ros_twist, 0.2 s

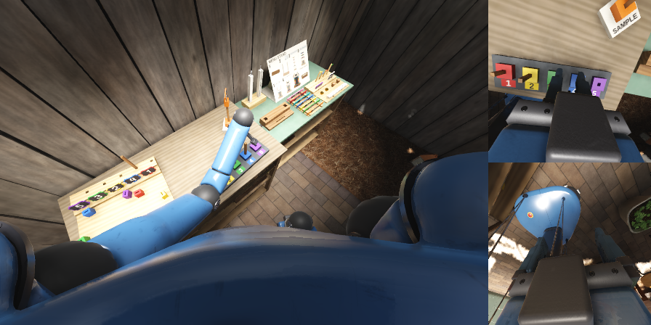R 150 -205 856, 1 0 -100, 0 -100 0, 94. L 586 -24 989, 29 20 -94, 58 -81 1, 28. Base. Camera 95 -10 1648, 47 -7 -88, -14 -99 0

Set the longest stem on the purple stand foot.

right_twist: {linear: {x: 0.000, y: 0.000, z: 0.000}, angular: {x: 0.00, y: 0.00, z: 0.00}}
right_gripper: {position: 0.094}
left_twist: {linear: {x: 0.016, y: 0.227, z: 0.009}, angular: {x: 0.03, y: 0.03, z: -0.08}}
left_gripper: {position: 0.028}
cmd_vel: {linear: {x: 0.000, y: 0.000}, angular: {z: 0.00}}
